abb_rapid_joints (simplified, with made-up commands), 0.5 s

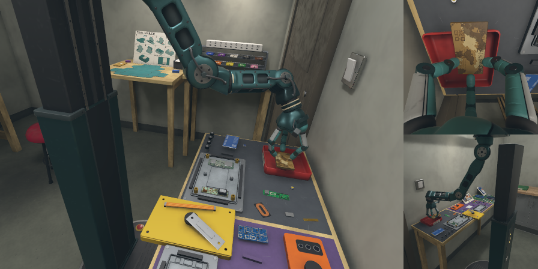R joints -24 23 67 -34 -69 -119, 532 139 901, 0 0 -100, -86 52 0, 41, tips 0 -34 152, 30 17 152, -15 9 148. Torso joints 829. Base. Camera 360 -562 1305, -15 87 -48, 98 20 6
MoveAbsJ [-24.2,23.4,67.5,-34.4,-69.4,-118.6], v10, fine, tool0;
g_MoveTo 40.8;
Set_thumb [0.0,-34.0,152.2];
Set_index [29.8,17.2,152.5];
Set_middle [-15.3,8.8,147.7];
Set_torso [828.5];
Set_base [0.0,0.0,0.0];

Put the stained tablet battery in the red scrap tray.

MoveAbsJ [-24.8,34.8,47.3,-37.0,-62.1,-112.6], v200, fine, tool0;
g_MoveTo 24.6;
Set_thumb [0.0,-21.9,148.7];
Set_index [13.4,7.8,146.0];
Set_middle [-14.2,7.7,146.6];
